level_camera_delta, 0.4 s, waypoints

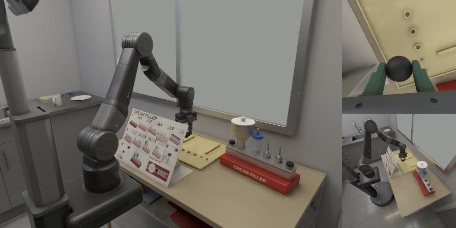R 71 512 1193, 0 100 0, 87 -1 50, 40. Base. Camera 665, -1 32 95, 100 2 0

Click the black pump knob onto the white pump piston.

R600408451500501500461 B500500500
